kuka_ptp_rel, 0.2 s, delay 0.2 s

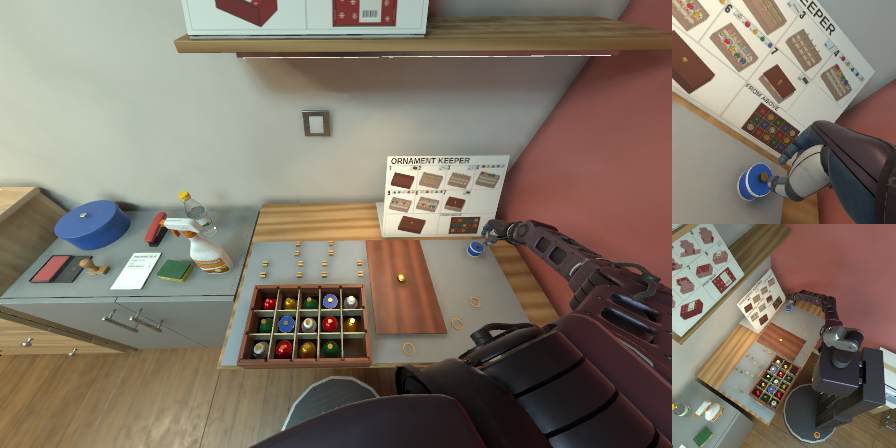R joints -4 71 -16 53 93 -22 -11, 367 -648 94, 6 -3 -100, 87 -49 7, 9, tips 12 24 105, 12 55 106, 6 36 62, -8 34 55, -18 33 50. Torso joints 828. Base. Head -20 50. Camera 122 -31 705, 60 -22 -77, -34 -94 0

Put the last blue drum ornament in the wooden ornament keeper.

PTP_REL {A1 3.39, A2 -3.42, A3 0.44, A4 -4.36, A5 0.44, A6 -0.94, A7 -5.46}
GRIP(8.6)
